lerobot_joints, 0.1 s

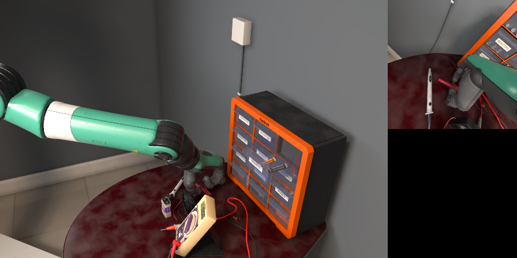R joints -18 29 52 32 -54 -56, 687 308 -1, 2 3 -100, 49 87 3, 8, tips 24 37 133, 27 77 135, 9 54 92. Camera 926 -356 610, -33 80 -50, 93 38 0
{"j1.pos": -18.0, "j2.pos": 28.6, "j3.pos": 51.9, "j4.pos": 31.6, "j5.pos": -54.1, "j6.pos": -55.6, "grip.pos": 7, "thumb_x.pos": 24.3, "thumb_y.pos": 37.0, "thumb_z.pos": 133.0, "index_x.pos": 26.6, "index_y.pos": 77.1, "index_z.pos": 135.0, "middle_x.pos": 8.8, "middle_y.pos": 54.3, "middle_z.pos": 92.5}

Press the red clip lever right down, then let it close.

{"j1.pos": -18.1, "j2.pos": 28.6, "j3.pos": 51.7, "j4.pos": 31.7, "j5.pos": -54.0, "j6.pos": -55.7, "grip.pos": 4, "thumb_x.pos": 24.2, "thumb_y.pos": 38.3, "thumb_z.pos": 133.1, "index_x.pos": 26.6, "index_y.pos": 73.1, "index_z.pos": 135.0, "middle_x.pos": 8.8, "middle_y.pos": 54.4, "middle_z.pos": 92.6}
